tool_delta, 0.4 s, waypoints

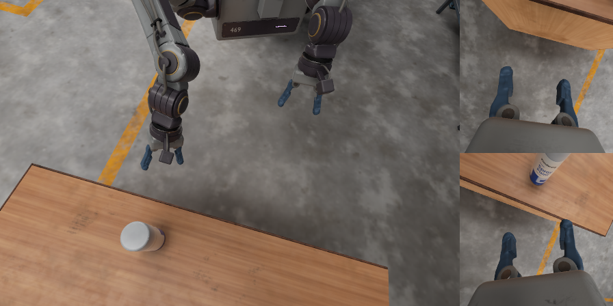R -122 531 201, -19 89 -41, -89 -33 -32, 72. L 210 440 327, -2 94 -35, -96 8 27, 72. Base. Camera 742, 8 91 40, 100 -9 0

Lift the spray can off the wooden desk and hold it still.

R512511572496539515500 L526516548485534518500 B500500500
